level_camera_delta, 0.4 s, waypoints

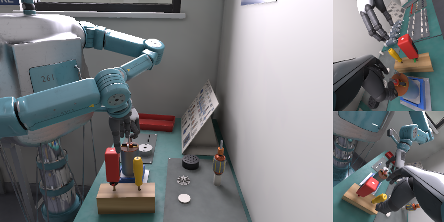R -129 352 620, 1 100 0, 6 0 100, 70, tips 15 4 124, 24 89 125, 7 89 126. L -130 422 775, -1 100 0, -67 0 75, 15, tips 17 -26 106, 17 -68 107, 6 -44 75. Base. Camera 619, 1 38 93, 100 -1 0

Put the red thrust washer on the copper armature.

R500500500500500500501t500500500i500501500m500500500 L501531501500500500501t500500500i500501500m500501500 B500500500
